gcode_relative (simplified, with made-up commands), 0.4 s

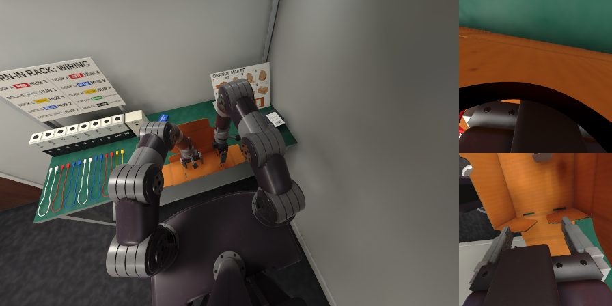R 440 -111 888, -8 12 -99, 100 1 -8, 93. L 467 55 815, 1 0 -100, 0 -100 0, 90. Base. Camera 3 -22 1658, 48 -16 -86, -32 -95 0

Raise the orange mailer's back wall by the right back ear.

T1 G91 G1 X10.3 Y-0.3 Z-3.0 A0.2 B-5.1 C0.0 S80.7
T2 G91 G1 X-0.4 Y0.1 Z0.3 A0.0 B0.0 C0.0 S89.7
